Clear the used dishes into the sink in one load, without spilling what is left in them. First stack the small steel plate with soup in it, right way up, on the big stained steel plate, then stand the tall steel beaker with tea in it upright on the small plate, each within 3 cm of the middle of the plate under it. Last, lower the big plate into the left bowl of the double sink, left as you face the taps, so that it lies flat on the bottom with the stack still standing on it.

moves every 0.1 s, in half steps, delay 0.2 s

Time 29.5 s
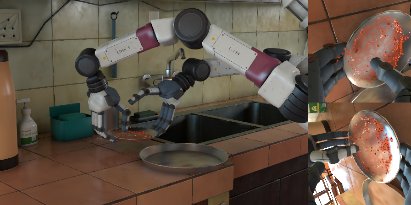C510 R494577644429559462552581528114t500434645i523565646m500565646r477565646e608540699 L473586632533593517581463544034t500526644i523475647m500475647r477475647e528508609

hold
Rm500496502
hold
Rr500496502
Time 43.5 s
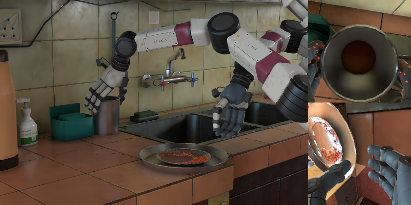C510 R553583628461584463561554558026t500477645i523521647m500521647r477521646e623517711 L461574683467589530567500574106t500563645i523440647m500439647r477439647e555512641

Lt500495500i500506500m500505500r500506500
Lt500494500i500501500m500499500r500505500
Lt500500501i500502500m500501500r500501500
Lt500491501i500507500m500507500r500506500
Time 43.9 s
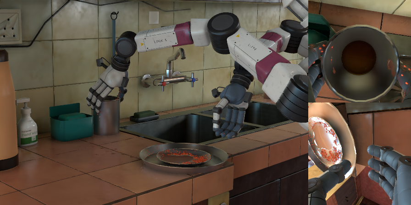C510 R553583628461584463561554558026t500477645i523521647m500521647r477521646e623517711 L461574683467589530567500574092t500556645i523449646m500447647r477450647e555512641

Lt500482501i500513500m500513500r500511500
Lt500479500i500513500r500511500
Lt500476499i500517500m500516500r500514500
Li500516500m500515500
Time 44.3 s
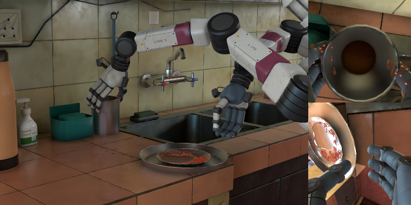C510 R553583628461584463561554558026t500477645i523521647m500521647r477521646e623517711 L461574683467589530567500574089t500555646i523449646m500448647r477452646e555512641

Lt500478499
Lt500480500i500515500m500514500r500512500
Lt500481500i500514500m500513500r500511500
Lt500482500i500513500m500512500r500510500e499492494
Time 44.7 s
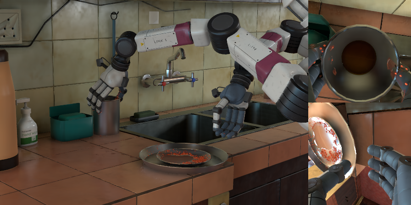C510 R553583628461584463561554558026t500477645i523521647m500521647r477521646e623517711 L461574683467589530567500574089t500555645i523450647m500449647r477452647e555512642

Lt500483500i500512500m500511500e487474476
L500502498r500509500e480462461
Lt500484500i500511500m500510500e477464458
Le475470458
